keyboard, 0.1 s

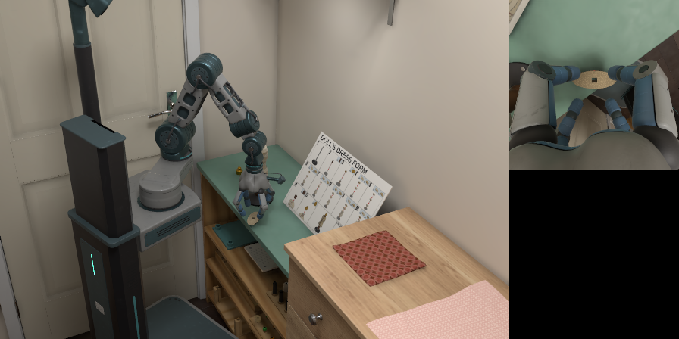R 2 1248 1867, 0 100 0, -87 0 -49, 65, tips 0 -42 157, 42 0 157, 0 42 157, -42 0 157. Base. Camera 1300, 0 50 86, 100 0 0

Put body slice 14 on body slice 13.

> a1 f5
